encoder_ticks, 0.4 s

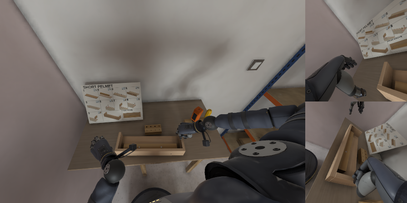R joints 30 84 -80 113 92 -12 -40, 340 -330 937, 2 1 -100, 63 77 2, 0, tips 21 44 80, 17 48 125, 6 44 75, -10 40 66, -23 39 60. L joints -3 11 -46 119 -51 -81 63, 437 98 1012, 40 15 -91, -85 -31 -42, 81, tips 15 1 124, 21 -95 126, 4 -95 126, -12 -96 122, -28 -96 107. Torso joints 890. Base. Camera 124 -35 1602, 63 -28 -72, -41 -91 0
2386,3006,1140,3330,3094,1911,1588,0,21,44,80,17,48,125,6,44,75,-10,40,66,-23,39,60,2011,2176,1526,3405,1472,1123,2766,81,15,1,124,21,-95,126,4,-95,126,-12,-96,122,-28,-96,107,890,0,0,2048

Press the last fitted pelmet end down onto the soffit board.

2391,3023,1146,3350,3078,1902,1611,0,22,45,81,16,54,126,6,44,75,-10,40,67,-23,38,61,2009,2177,1527,3406,1472,1124,2768,82,15,1,124,21,-95,126,4,-95,126,-12,-96,122,-27,-96,107,891,0,0,2048
